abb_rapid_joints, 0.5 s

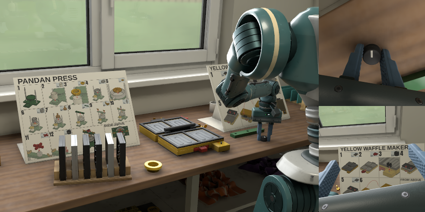R joints 19 76 -23 135 14 -26 -123, 488 -221 393, 89 44 -7, 45 -88 13, 110. L joints 50 -8 -68 54 43 -87 36, 463 -74 13, -1 0 -100, 34 94 0, 27. Torso joints 471. Base. Camera -841 688 563, 93 -23 -29, -23 -97 3
T_ROB_R: MoveAbsJ [18.9,76.0,-22.6,135.5,13.5,-25.9,-123.1], vmax, fine, tool0;
T_ROB_R: g_MoveTo 110.0;
T_ROB_L: MoveAbsJ [49.9,-8.3,-67.6,54.3,42.7,-86.5,36.4], vmax, fine, tool0;
T_ROB_L: g_MoveTo 27.3;
Set_torso [470.9];
Set_base [0.0,0.0,0.0];

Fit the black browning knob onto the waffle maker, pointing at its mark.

T_ROB_R: MoveAbsJ [18.9,75.9,-22.6,135.5,13.5,-25.9,-123.1], vmax, fine, tool0;
T_ROB_L: MoveAbsJ [51.2,-5.8,-67.2,61.4,43.8,-90.7,37.0], vmax, fine, tool0;
T_ROB_L: g_MoveTo 16.5;
Set_base [-0.1,-0.1,0.0];
